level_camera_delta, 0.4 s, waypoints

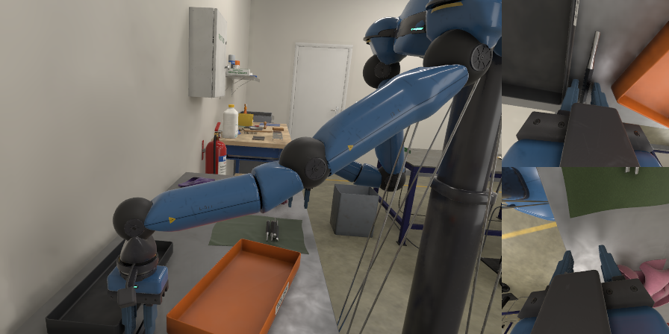R 206 430 1155, 0 100 0, -100 0 8, 50. L -185 454 507, 0 100 0, 100 0 -4, 27. Base. Camera 469, 1 24 97, 100 -5 0

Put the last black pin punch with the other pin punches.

R500500500 L499499500500500500473 B500500500
